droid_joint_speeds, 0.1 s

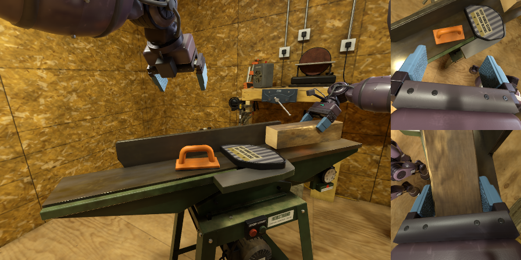R joints -31 49 51 98 -71 81 -80, 288 -659 92, 48 47 -74, 71 -71 0, 74. L joints 106 41 -70 111 -102 51 23, 569 -140 290, 17 -67 -72, -97 -25 0, 94. Torso joints 169. Camera 303 223 290, 52 -81 -26, -85 -53 -4

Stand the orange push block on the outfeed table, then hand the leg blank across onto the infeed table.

[0.11, -0.01, -0.14, -0.15, -0.07, -0.04, -0.11, 0.32, 0.00, 0.00, 0.00, -0.01, 0.00, 0.00, 0.00, 0.00, 0.000]
